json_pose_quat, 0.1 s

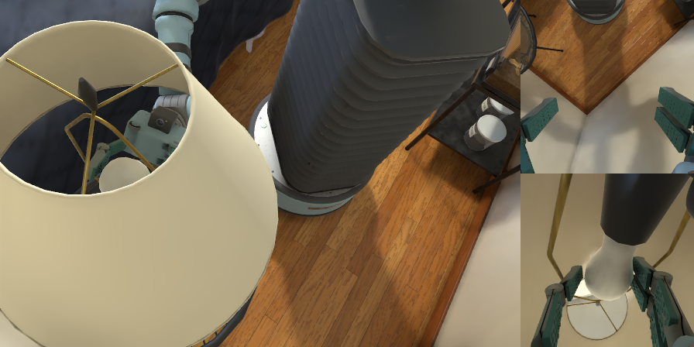R 409 -588 1063, 73 -32 61, 49 86 -14, 66. L 536 85 1085, 0 0 -100, 0 100 0, 120. Camera 604 -533 1534, -35 21 -91, 20 97 15
{"right": {"position": [0.409, -0.588, 1.063], "rotation": [0.858, 0.053, 0.439, -0.260], "gripper": 0.066}, "left": {"position": [0.536, 0.085, 1.085], "rotation": [0.002, 0.001, -1.000, -0.001], "gripper": 0.120}}

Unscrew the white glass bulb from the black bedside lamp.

{"right": {"position": [0.409, -0.585, 1.063], "rotation": [0.809, 0.119, 0.426, -0.388]}, "left": {"position": [0.537, 0.085, 1.085]}}
